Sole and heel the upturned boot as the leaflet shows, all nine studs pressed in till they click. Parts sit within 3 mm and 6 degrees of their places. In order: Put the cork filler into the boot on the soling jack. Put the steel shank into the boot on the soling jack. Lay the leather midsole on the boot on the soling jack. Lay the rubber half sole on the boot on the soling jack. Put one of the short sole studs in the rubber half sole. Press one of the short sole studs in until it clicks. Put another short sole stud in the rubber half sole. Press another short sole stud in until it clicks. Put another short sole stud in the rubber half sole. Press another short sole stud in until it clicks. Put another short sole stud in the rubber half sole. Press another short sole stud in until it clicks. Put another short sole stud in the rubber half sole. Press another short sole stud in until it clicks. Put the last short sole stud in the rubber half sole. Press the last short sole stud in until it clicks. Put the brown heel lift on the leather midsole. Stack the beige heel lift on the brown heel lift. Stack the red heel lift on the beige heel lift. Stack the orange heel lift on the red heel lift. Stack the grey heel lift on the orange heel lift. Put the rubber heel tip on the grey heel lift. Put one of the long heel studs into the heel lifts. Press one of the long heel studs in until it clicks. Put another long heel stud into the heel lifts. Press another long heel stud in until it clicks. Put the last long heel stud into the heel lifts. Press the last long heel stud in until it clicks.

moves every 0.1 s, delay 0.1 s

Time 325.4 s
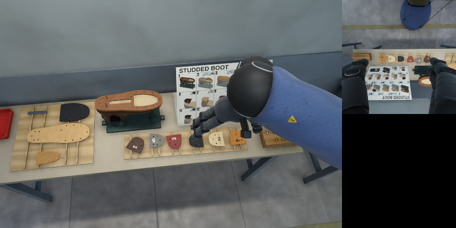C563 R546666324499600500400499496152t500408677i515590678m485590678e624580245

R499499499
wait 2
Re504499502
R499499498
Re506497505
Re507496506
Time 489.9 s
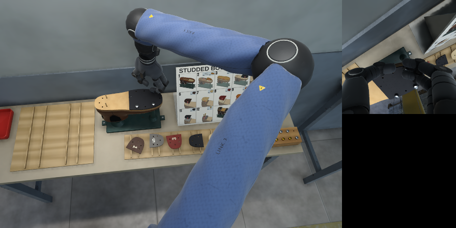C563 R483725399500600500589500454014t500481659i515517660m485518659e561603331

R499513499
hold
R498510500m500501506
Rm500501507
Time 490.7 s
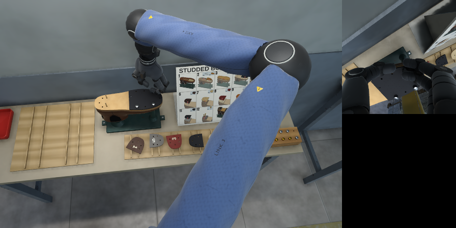C563 R484726399501600499589499454016t500480659i515519660m485518656e560604332

R517498495502504500500m500506510
R533500491501507500500m500507508
R548504486501510501500m500510507
R554507485501511501500m500504500
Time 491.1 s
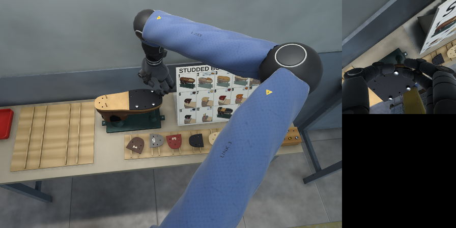C563 R492726397501600499585499448019t500479659i515520660m485521665e565603328

R556509484501511500500m500502497e537510471
R555510485500512499500m500498495
R553508486500512499500m500498496
R553510485500511500500
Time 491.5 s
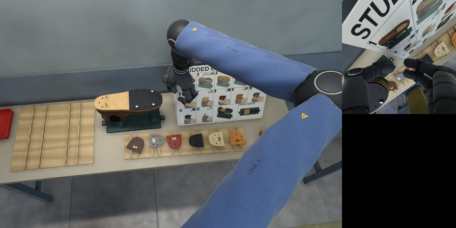C563 R516730392500600500575500434019t500479659i515520660m485521662e581607315

R554510485500511500500e530512469
R555510485500512499500e527511470
R554508486500512499500e524511471
R554510486500511499500e523514471
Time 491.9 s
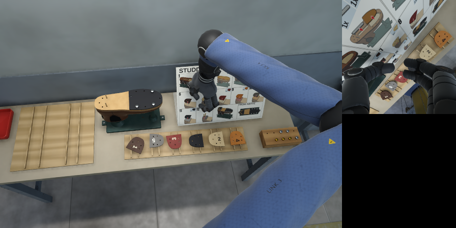C563 R539734386500600500563500422019t500479659i515520660m485520660e595612301

R555509486500511500500e522513470
R554509486500511500500e520512471
R554509485500512499500e519513471
R553509485500512499500e516512474
